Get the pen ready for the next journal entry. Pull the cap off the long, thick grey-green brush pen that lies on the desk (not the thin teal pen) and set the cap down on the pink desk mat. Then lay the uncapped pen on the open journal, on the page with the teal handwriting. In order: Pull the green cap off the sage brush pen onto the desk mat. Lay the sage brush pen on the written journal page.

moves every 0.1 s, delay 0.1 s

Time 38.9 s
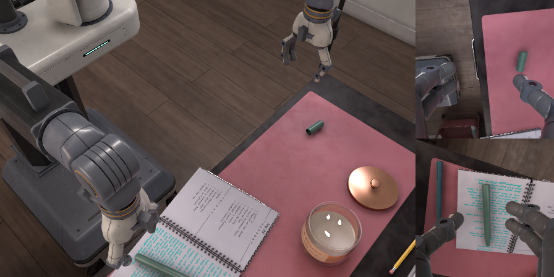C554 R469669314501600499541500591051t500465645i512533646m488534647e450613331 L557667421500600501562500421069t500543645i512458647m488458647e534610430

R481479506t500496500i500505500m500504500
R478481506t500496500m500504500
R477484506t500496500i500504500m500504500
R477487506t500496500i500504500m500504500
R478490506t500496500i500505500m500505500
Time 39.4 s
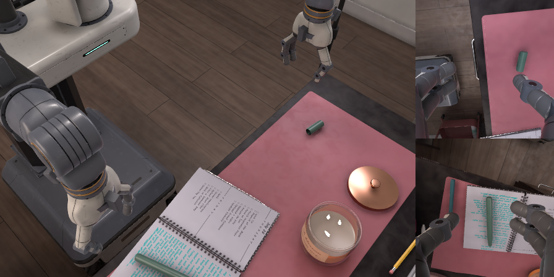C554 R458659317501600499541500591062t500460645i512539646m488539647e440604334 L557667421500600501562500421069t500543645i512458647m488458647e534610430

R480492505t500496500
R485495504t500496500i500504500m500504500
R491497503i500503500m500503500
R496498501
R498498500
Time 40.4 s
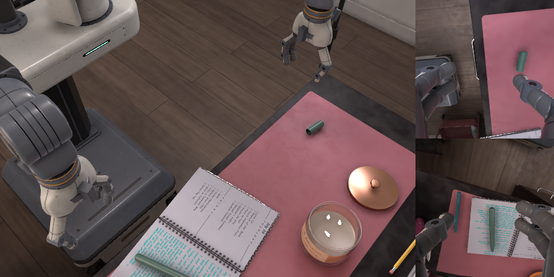C554 R450656319500600500541500591073t500454645i512545646m488545647e432602337 L557667421500600501562500421069t500543645i512458647m488458647e534610430

hold
hold
hold
hold
hold
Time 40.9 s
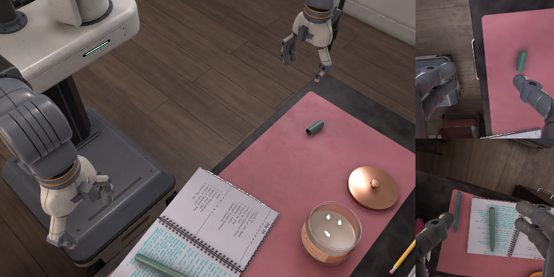C554 R450656319500600500541500591073t500454645i512545646m488545647e432602337 L557667421500600501562500421069t500543645i512458647m488458647e534610430

done
